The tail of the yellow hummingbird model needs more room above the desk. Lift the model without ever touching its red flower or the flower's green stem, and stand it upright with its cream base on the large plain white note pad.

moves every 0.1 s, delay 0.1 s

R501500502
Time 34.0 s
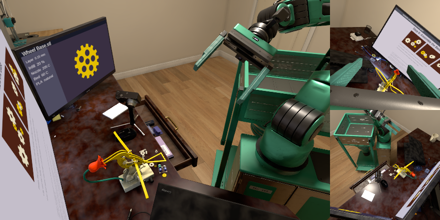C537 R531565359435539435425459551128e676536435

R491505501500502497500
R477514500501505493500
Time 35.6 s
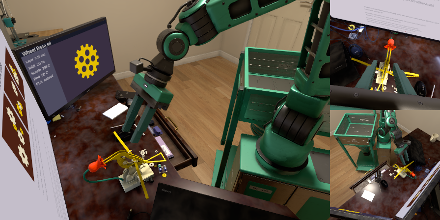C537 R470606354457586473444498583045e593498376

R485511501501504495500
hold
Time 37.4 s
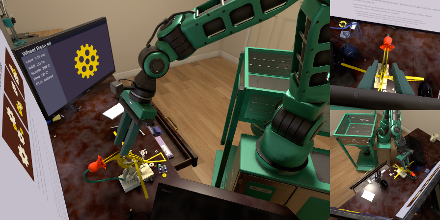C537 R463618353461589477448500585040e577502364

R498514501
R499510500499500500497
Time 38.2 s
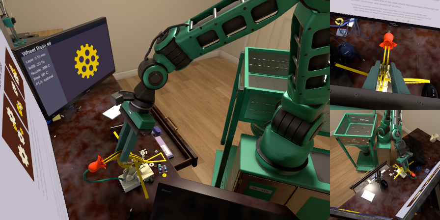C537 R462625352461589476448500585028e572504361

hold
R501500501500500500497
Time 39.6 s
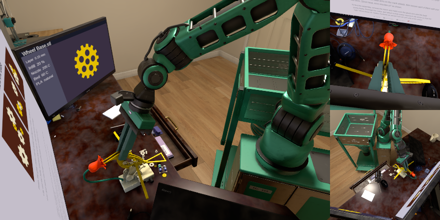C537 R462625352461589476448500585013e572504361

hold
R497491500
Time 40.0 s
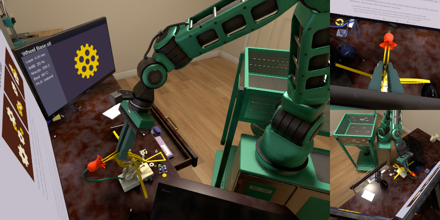C537 R461623352461589476448500585013e572504362

R484466498500495500500
R482460502500494500500
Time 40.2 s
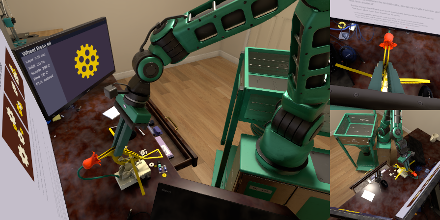C537 R459617351462589475446500584013e573504362

R482458505500493500500
R483458510499491500500
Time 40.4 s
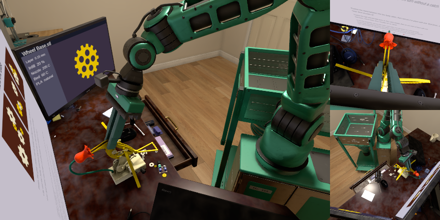C537 R454607352464589474441500581013e571504364

R485460514499490500500
R486460520500489501500
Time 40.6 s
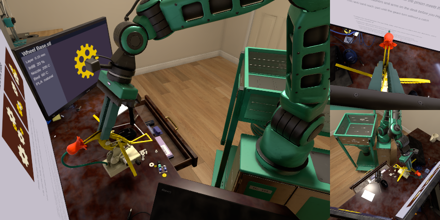C537 R452601353466589471437500577013e569505365

R486461521500489501500
R487468521499490500500
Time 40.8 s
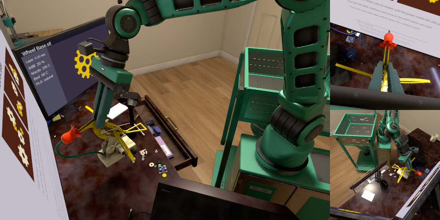C537 R449593357467589469431500572013e566506368

R489476519499491500500
R490480519499492500500e476512519
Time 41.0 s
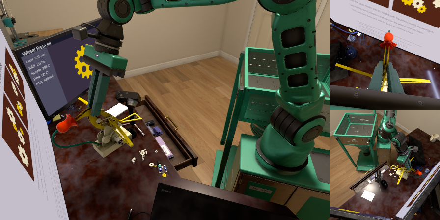C537 R446587361470589467426500568013e560508372

R488481520500492500500e478511528
R485484522500492500500e479513535
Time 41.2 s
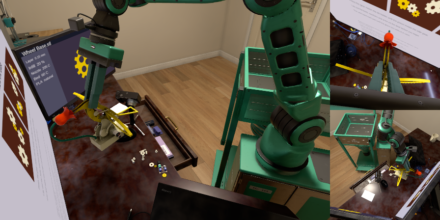C537 R444583364472589465423500563013e556510377

R484485522499492501500e478516539
R481487525499492500500e474522544
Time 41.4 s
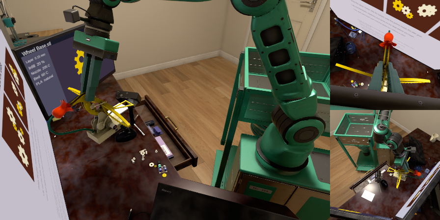C537 R440579370474589463418500558013e550514391

R477489529499492500500e468531548
R473493533499492500500e465538548
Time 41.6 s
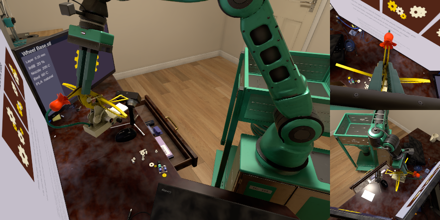C537 R437577374476590463416500554013e547516396

R473496533499493501500e466541541
R472498535499494501500e467541531
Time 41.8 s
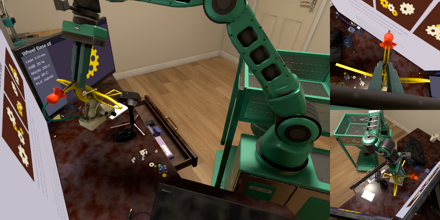C537 R429577383478590461413500549013e537528414

R473500535499495500500e470538518
R476501537499496500500e474533509
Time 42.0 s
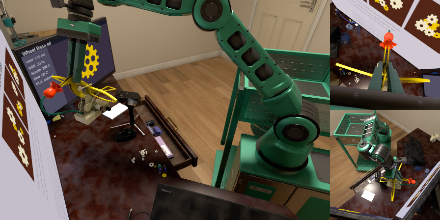C537 R425577388479589460411500546013e534533417

R480503539e474531503
R487504541e478528502
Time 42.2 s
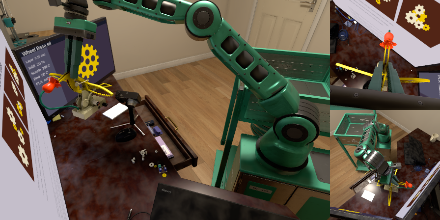C537 R420577398481589459410501544013e527544423

R494506543
R502506543
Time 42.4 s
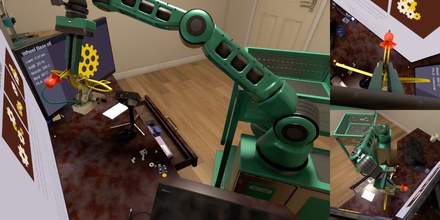C537 R418579407481589459410501544013e524549426

R508507544
R513507543e507503514
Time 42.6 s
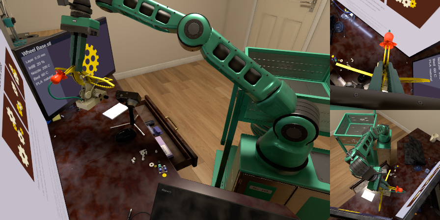C537 R419580414480589459410501544013e524551427

R515509542e508502515
R517511543e509502516
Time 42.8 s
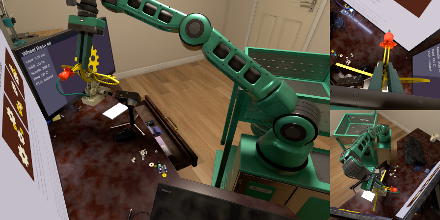C537 R421582423480589459410500544013e525552432

R517513542e510503516
R516515540e508504514
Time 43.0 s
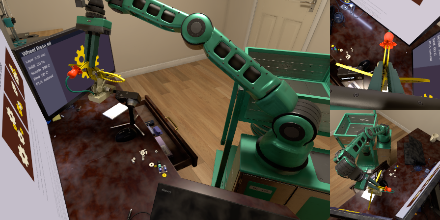C537 R425585431480589459410500544013e528553437

R514519539
R511522535
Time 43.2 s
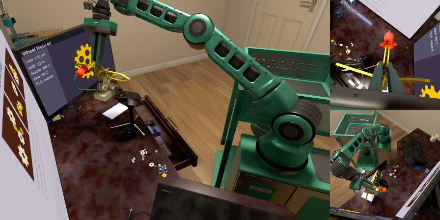C537 R428588439480589459410500544013e530555441

R508525530
R505524522
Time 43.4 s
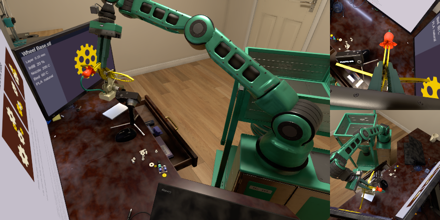C537 R430593446480589459410500544013e532557445

R503523517
R500520511e497504499
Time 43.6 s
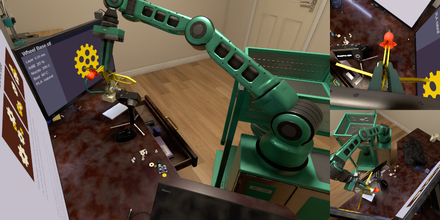C537 R431599450480589459410500544013e533558448

R500517508e496502498
R499510505e497499496
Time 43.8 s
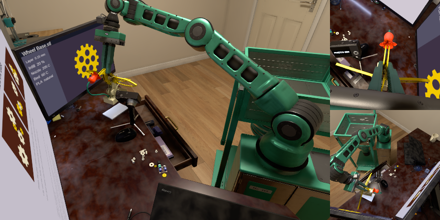C537 R431603452480589459410500544013e533560450

Re497496494
hold
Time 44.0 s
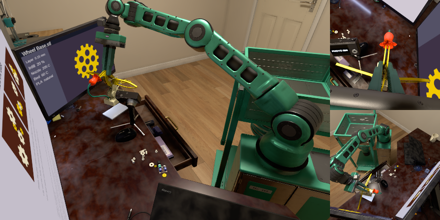C537 R431605453480589459410500544013e533561450

hold
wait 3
R499499502
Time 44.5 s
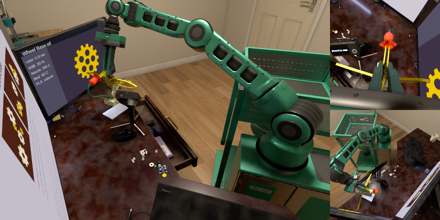C537 R431605453480589459410500544013e533561450

hold
hold
hold
